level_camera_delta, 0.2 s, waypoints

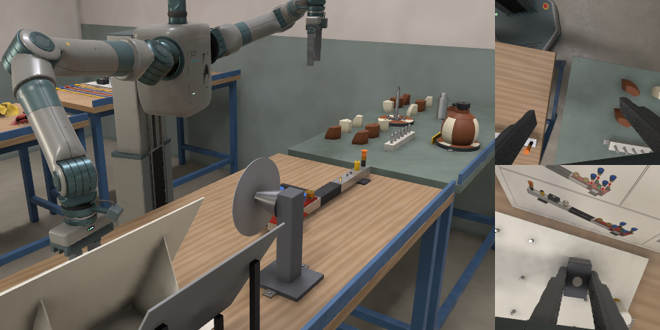R -340 610 928, 0 100 0, -47 0 -88, 33. L 257 278 1999, 0 100 0, 31 0 95, 128. Base. Camera 648, 0 33 94, 100 1 0

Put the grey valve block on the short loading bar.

R500463500500500500467 L500500500500500500500 B500500500
